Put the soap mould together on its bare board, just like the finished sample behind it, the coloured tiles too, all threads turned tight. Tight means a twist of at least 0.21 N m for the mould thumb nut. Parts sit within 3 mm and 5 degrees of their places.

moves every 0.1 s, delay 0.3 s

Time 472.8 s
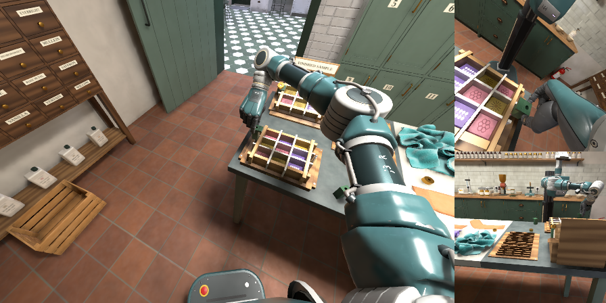C551 R522613369502600498453500412011t516527624i518564625m506543568r491540561l480537557e561560320

R501504498
R500505498
R499506498500501500500
R498503499
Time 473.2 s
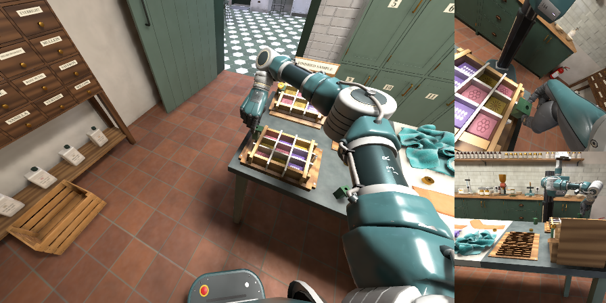C551 R522613369499600500451500413011t516527624i518564625m506543568r491540561l480537557e564561319

hold
R499501499
hold
hold
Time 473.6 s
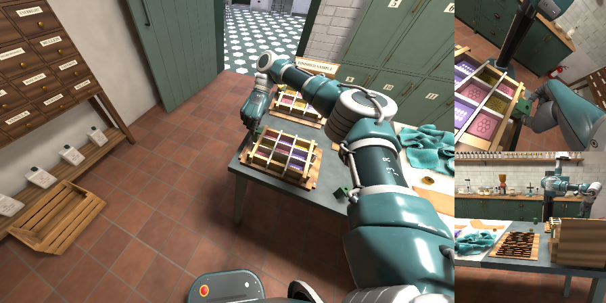C551 R522615369499600500450500413011t516527624i518564625m506543568r491540561l480537557e564562319

R499505499499498498500
R498509499498497497500
R498515499499498497500
R499521499
R500521498
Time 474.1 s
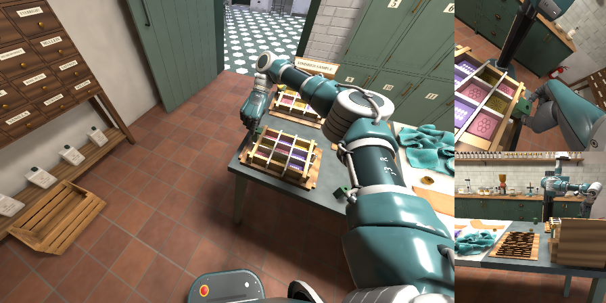C551 R521616369501600499452499412011t516527624i518564625m506543568r491540561l480537557e561562320

R500519498e496507501
R500514498
R499511498
R499508498
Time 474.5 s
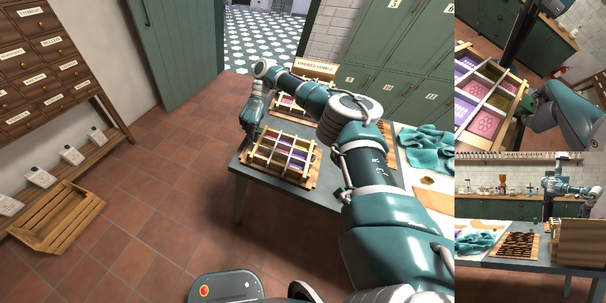C551 R522622369502600499452500412011t516527624i518564625m506543568r491540561l480537557e560565320

R499507499
hold
R500505498
R500505498
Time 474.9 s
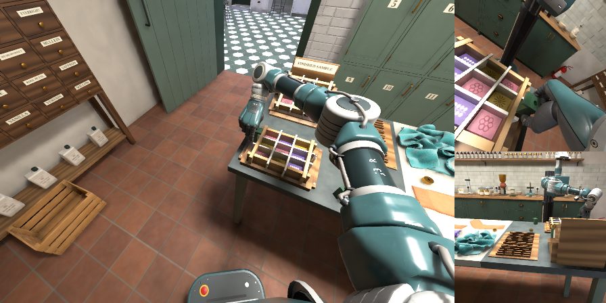C551 R521624369502600499452500412011t517527624i518564625m506543568r491540561l480537557e560565320

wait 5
R500502498
R500498498
R500488498
R499476498
R499468499
R499468499
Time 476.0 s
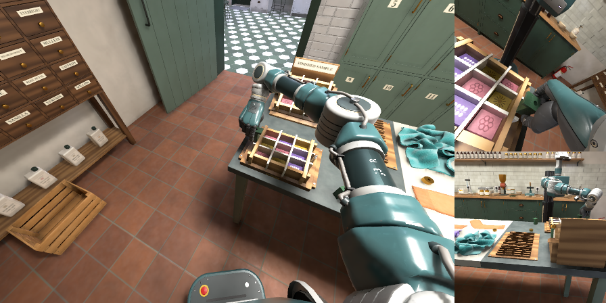C551 R522623369502600499452500412011t516527624i518564625m506543568r491540561l480537557e561565320

R499474498
R499479498
R499484498
R499487499
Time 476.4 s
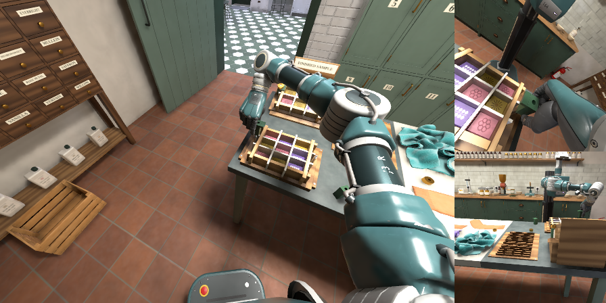C551 R521612369502600499452500412011t516527624i518564625m506543568r491540561l480537557e562560320

R499492499
R499497499
hold
hold
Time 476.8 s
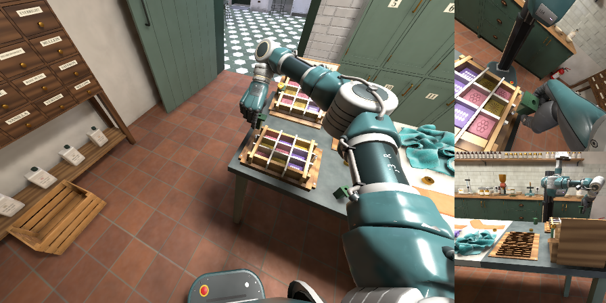C551 R521606369502600499452500412011t516527624i518564625m506543568r491540561l480537557e562557320

R500500498
Re496496500
hold
hold
hold
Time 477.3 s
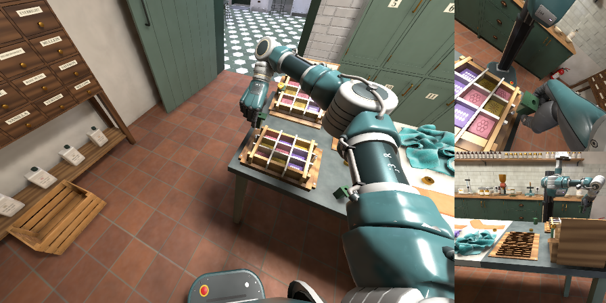C551 R522606369502600499452500412011t516527624i518564625m506543568r491540561l480537557e562557320

R505493495
R513488492
R526489486e528494489
R537495480499500500500e536495485
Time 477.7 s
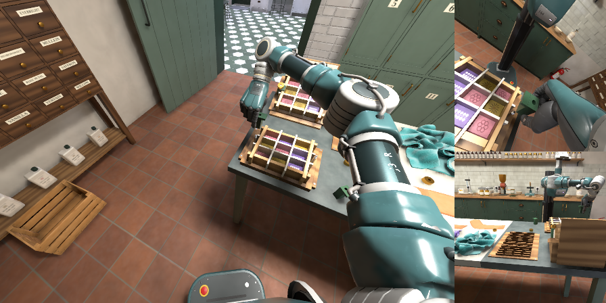C551 R522605368502600499453500412011t516527624i518564625m506543568r491540561l480537557e563557319

R545500476
R548501475
R549504474
R550505474
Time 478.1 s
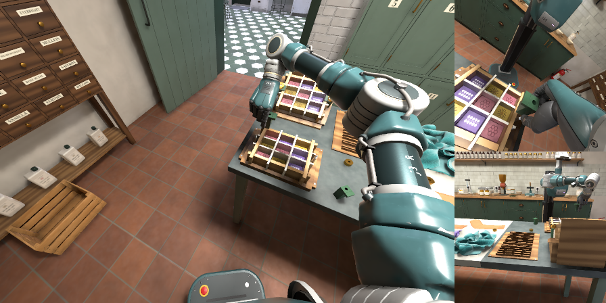C551 R534602363502600498453500412011t516527624i518564625m506543568r491540561l480537557e577554313

R550506474e535501472
R549507474
R548509474
R548511475499500500500
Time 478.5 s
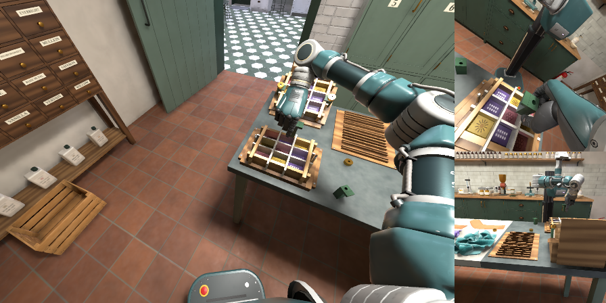C551 R554604354502600499453500412011t516527624i518564625m506543568r491540561l480537557e594556302

R547515476
R544521477
R538532480e514507480
R530541484500500500500e509507486
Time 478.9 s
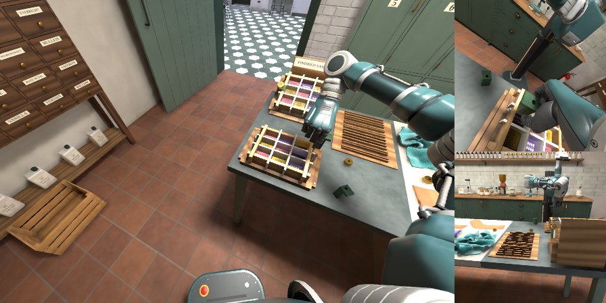C551 R576609343502600498453499412011t516527624i518564625m506543568r491540561l480537557e605557290

R520544488
R512542492
R506532496
R502522498
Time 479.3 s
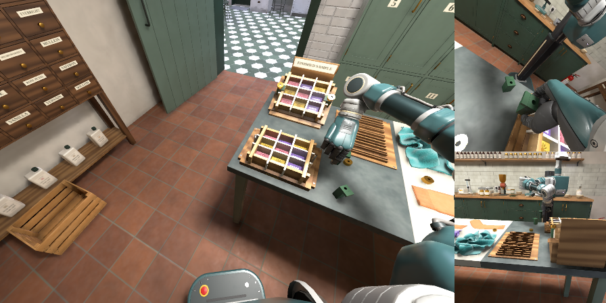C551 R589625337502600498453499412011t516527624i518564625m506543568r491540561l480537557e609561284

R499511499
hold
R499500499
hold
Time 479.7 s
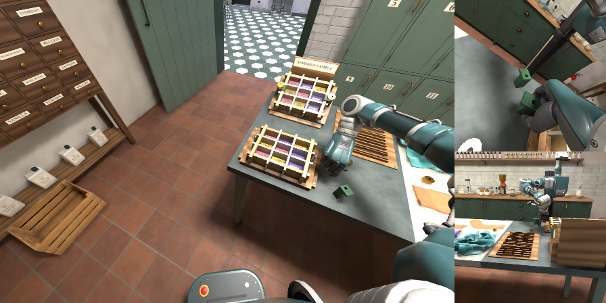C551 R591635336502600498453499412011t516527624i518564625m506543568r491540561l480537557e608564284

hold
R499501499
R499503499
R499503499
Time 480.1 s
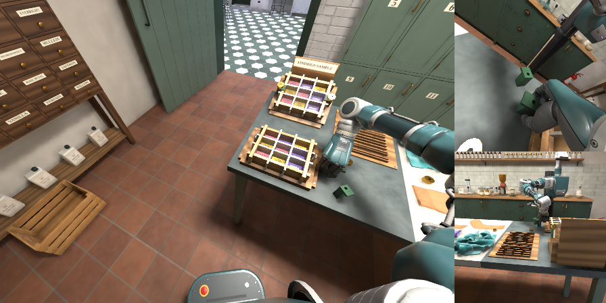C551 R591636336502600498453499412011t516527624i518564625m506543568r491540561l480537557e608564284

R499501499
R499500499
hold
hold
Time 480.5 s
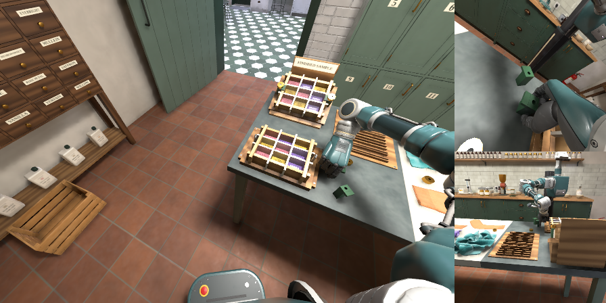C551 R591637336502600498453499412011t516527624i518564625m506543568r491540561l480537557e608565285

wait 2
R499500498
R499501499
hold
R499500499
hold
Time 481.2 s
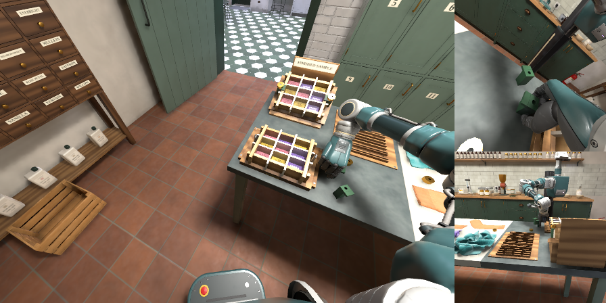C551 R591638336502600498453499412011t516527624i518564625m506543568r491540561l480537557e608565285

hold
hold
hold
R499500499
hold
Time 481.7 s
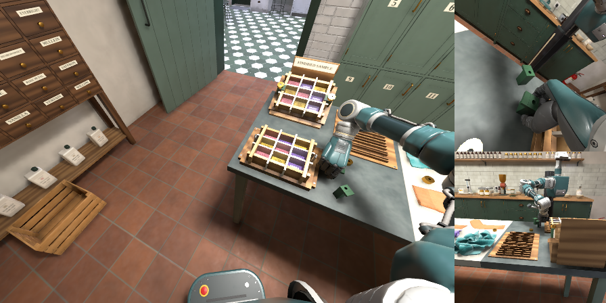C551 R591638336502600498453499412011t516527624i518564625m506543568r491540561l480537557e608565285

R499501499
hold
hold
hold
hold
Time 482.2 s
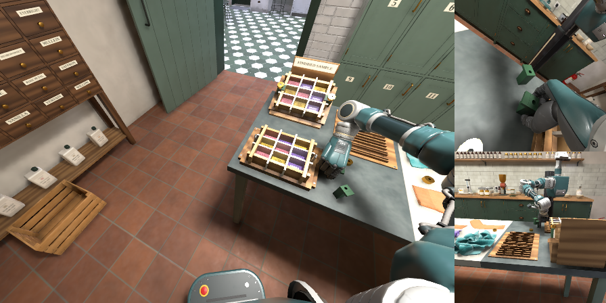C551 R591639336502600498453499412011t516527624i518564625m506543568r491540561l480537557e608565285

R500500499
hold
R499501499
hold
hold
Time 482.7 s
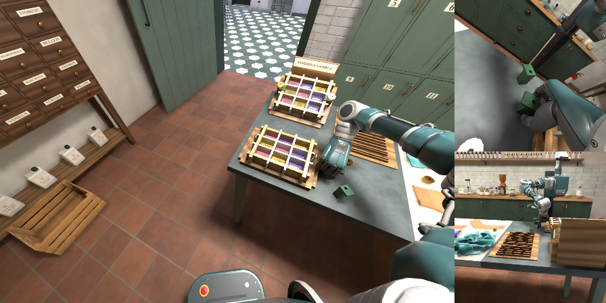C551 R591639336502600498453499412011t516527624i518564625m506543568r491540561l480537557e608565285

Rt501513497i501488497l500499501
R499500499t499500500i500499500l500500501
Rt500499500i500501500l500501500
Rt500498500i500501500l500501499
R499500499t500498500i500501500
R499497499t500497500i500502500l501500500
R499488499t499492500i499508500m500500502r500500502l500501501
R499475499500501500500i498508500m500500504
R499462498t499496500i498505500m500500505r500499503l499501502
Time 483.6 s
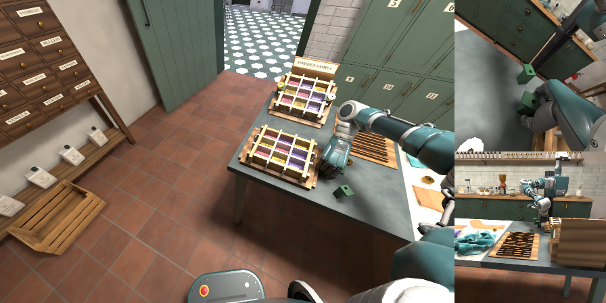C551 R591639336502600498453499412016t516524624i518567626m506543568r491540560l479537557e608565285

R500457498500502500500r500500502l500501501
R500467498500507500500t500501500m500500502r500500502
R501482499500513500500r500500502l500501501e504493494
R500494499500522500500m500500501
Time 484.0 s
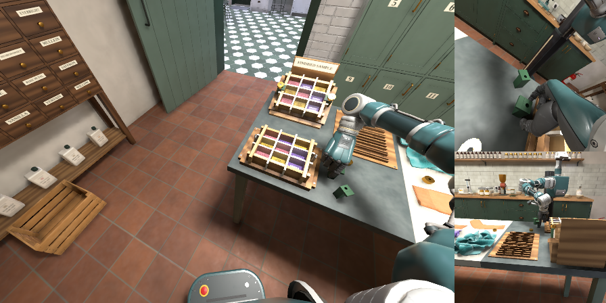C551 R591628336502600498452499412025t515518624i516574626m506543572r491540563l479538559e610562282

R500498499500529500500r499500502
R499499498500534500500
R500499498501535500500
R499499498501536499500
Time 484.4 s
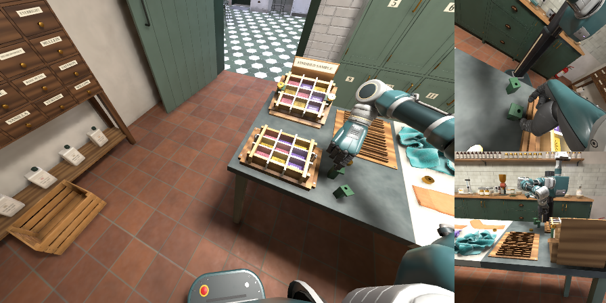C551 R592621336501600498433499425024t515519624i516574626m506543574r491540565l479539560e612560278

R499500498501536499500
R499499499501535500500
R500499498501535500500
R499499498501535500500
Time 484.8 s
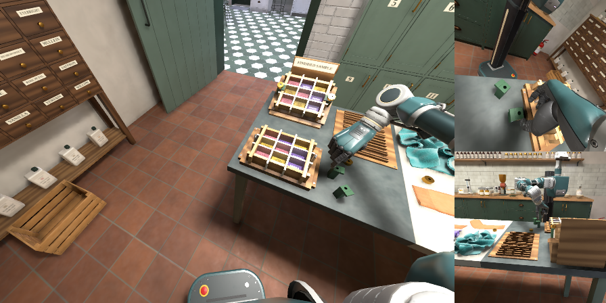C551 R592621336501600498406500466024t515519624i516574626m506543574r490540566l478539560e617560267

R499499498501536500500
R499500499500536499500
R500500499500536499500
R499500499501535499500
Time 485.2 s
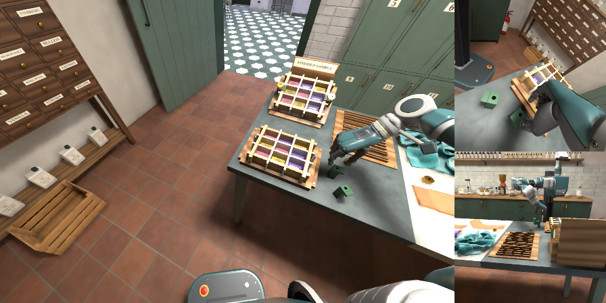C551 R592621336499600498401500515024t515519624i516574626m506543574r490540566l478539560e620559254

R499499498501535499500
R499499498501535499500
R499499499501536499500e501498478
R499500499500536499500
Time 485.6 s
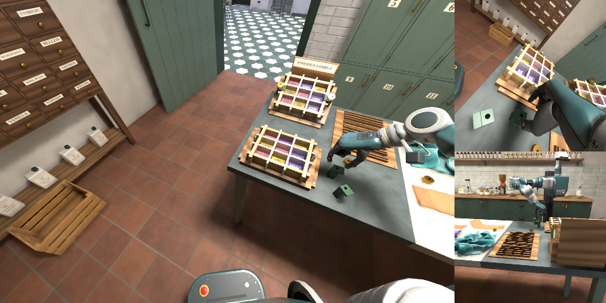C551 R592621336499600499420500561024t515519624i516574626m506543574r490540566l478539560e622557243

R499499499500536499500
R500499498500536499500
R500500499501536499500
R499500499501536499500
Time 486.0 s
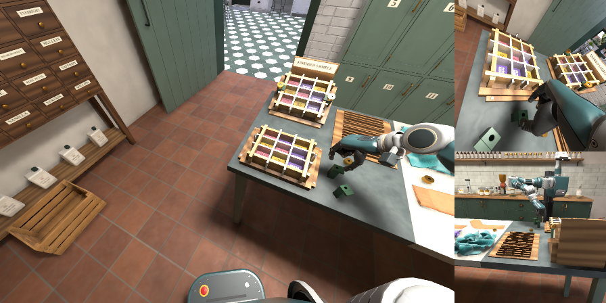C551 R592621336500600499465501594024t515519624i516574626m506543574r490540566l478539560e622556236

R499499500501536499500
R500499500500532499500
R500500500500527499500
R500503500500520499500
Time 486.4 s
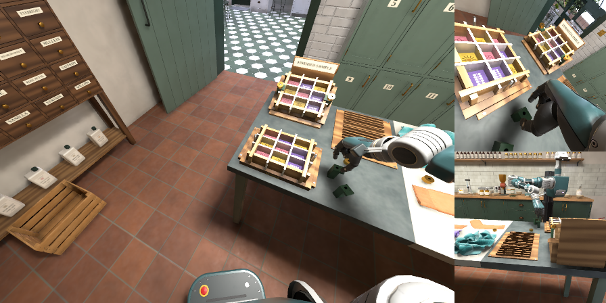C551 R592621336500600500507500600024t515519624i516574626m506543574r490540566l478539560e622555236

R499506499500514499500
R499505499500507500500
R499503499500503500500
hold
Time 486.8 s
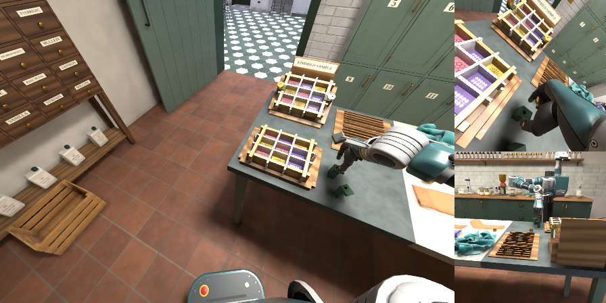C551 R593622336500600500542500591024t515519624i516574626m506543574r490540566l478539560e622556241

hold
hold
hold
R499500499
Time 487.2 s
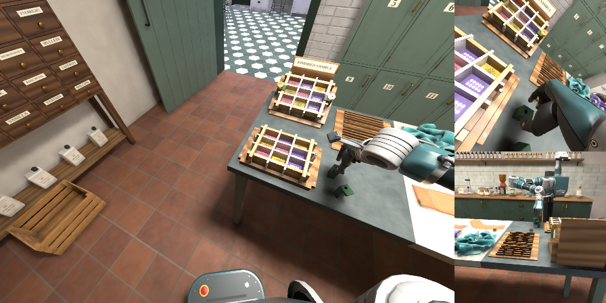C551 R593623336500600500544500590024t515519624i516574626m506543574r490540566l478539560e622556242

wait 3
R500503500501499500500
R500507500
R500511500501499500500
R499513500
R499511499
R499507499
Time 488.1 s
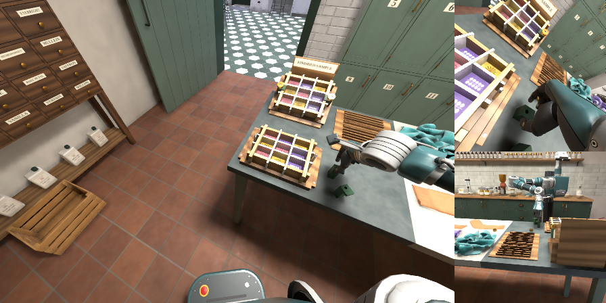C551 R593626336500600501543499590024t515519624i516574626m506543574r490540566l478539560e622556242

R499503499
hold
hold
hold
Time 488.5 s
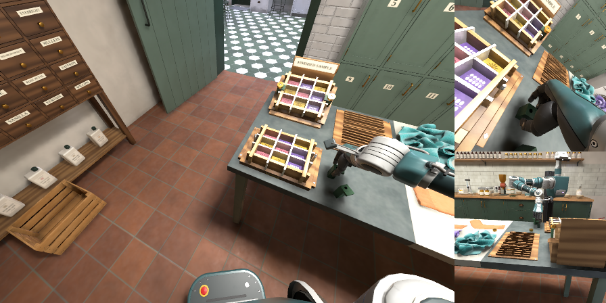C551 R593629336500600501543499590024t515519624i516574626m506543574r490540566l478539560e622557243

R499500499t500505500i500494500
hold
Rt500505500i500494500
Rt500504500i500493500
Rt500504500i500494500
Rt500504500i500493500
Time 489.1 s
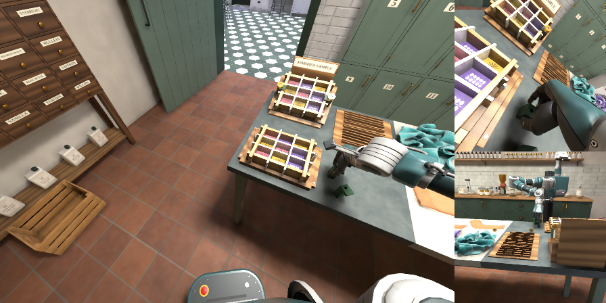C551 R593630336500600501543499590017t515524624i516568626m506543574r490540566l478539560e622557243

Rt500504499i500493498
Rt501513497i502485495m500500497r500500497l501500498
Rt502523493i504477491l501500497
Rt502525492i504477491m500500497
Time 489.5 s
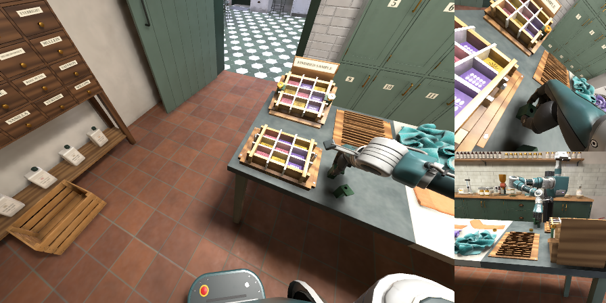C551 R593630336500600501543499590014t515525625i515565627m506543574r490540566l478539560e622557243

Rt502527491i504476490m500500497r500500497l501500497
Rm500500497r500500497
Rm500500497l501500498
Rt504525492i501476490l502498501
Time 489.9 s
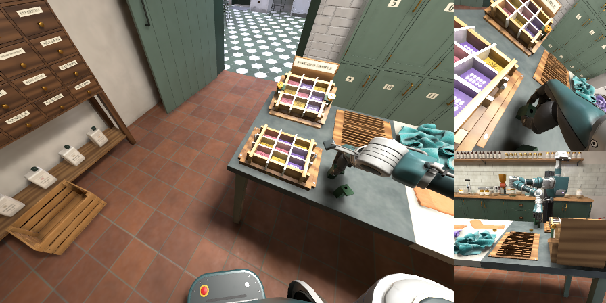C551 R593630336500600501543499590012t515526624i516563626m507543571r490540563l479539557e622557243

hold
Rt506524492
Rt506525492l501499502
Rl501499502
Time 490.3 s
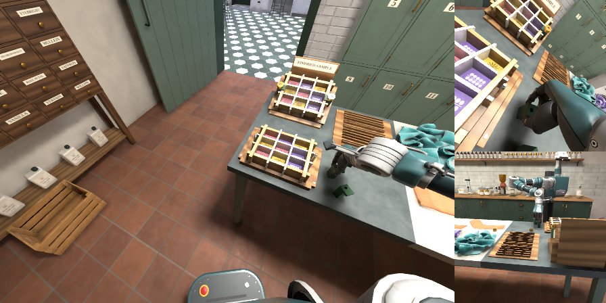C551 R593630336500600501543499590011t513527624i519563626m507544568r490540561l480538556e622557243

hold
hold
hold
hold
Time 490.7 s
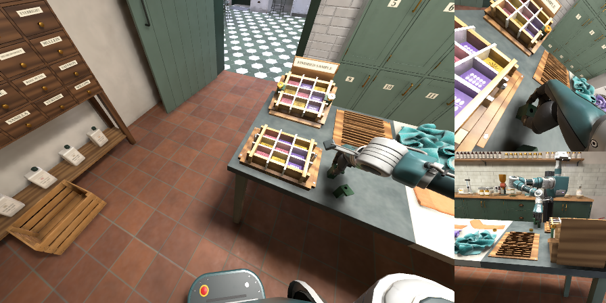C551 R593630336500600501543499590012t515526624i518563626m507544568r490540561l480537558e622557243

hold
R498489499
R496477500
R489463504
R481456508
R474451512
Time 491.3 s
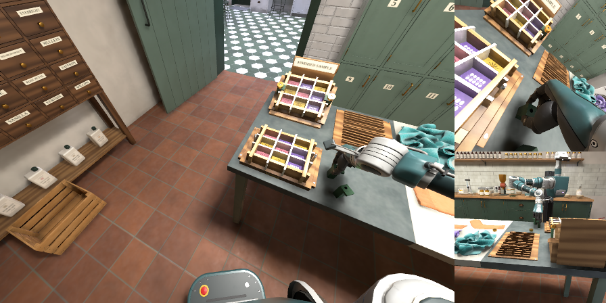C551 R593627336500600501543499590012t515526624i518563626m507544568r490540561l480536558e622556242

R471453513
R467461515
R462472517e493501540
R456484520
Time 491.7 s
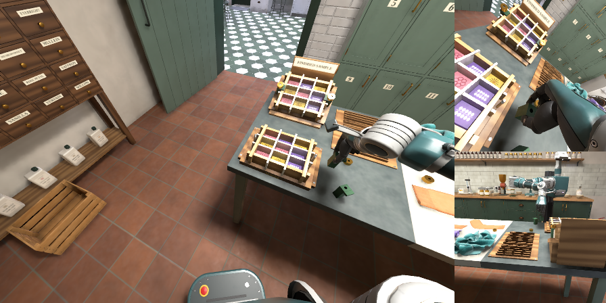C551 R584607340500600501543499590012t515526624i518563626m507544568r490540561l480536558e622557248

R451492523
R448498524
R447498524
R448500523e473489551
